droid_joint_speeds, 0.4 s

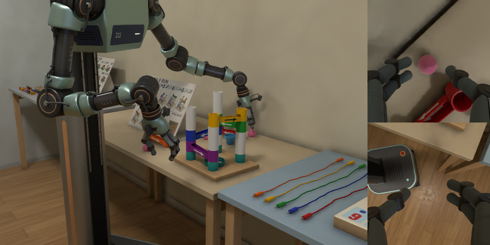R joints -17 6 122 27 -100 15, 333 -175 149, 6 35 -94, 99 -12 1, 55, tips 0 -37 146, 12 35 147, -12 36 146. L joints 7 41 62 43 -59 86, 473 577 67, 28 7 -96, 25 -97 0, 51, tips 0 34 146, 12 -34 146, -12 -33 146. Torso joints 800. Base. Camera 824 -1226 566, -36 90 -26, 93 37 -1

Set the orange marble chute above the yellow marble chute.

[0.00, 0.00, 0.00, 0.00, 0.00, 0.00, 0.56, 0.000, 0.000, 0.000, 0.000, 0.000, 0.000, 0.000, 0.000, 0.000, 0.19, -0.18, -0.47, -0.08, 0.24, -0.25, 0.70, 0.000, -0.016, 0.000, 0.000, 0.015, 0.000, 0.000, 0.013, 0.000, 0.000, 0.000, 0.000, 0.000]
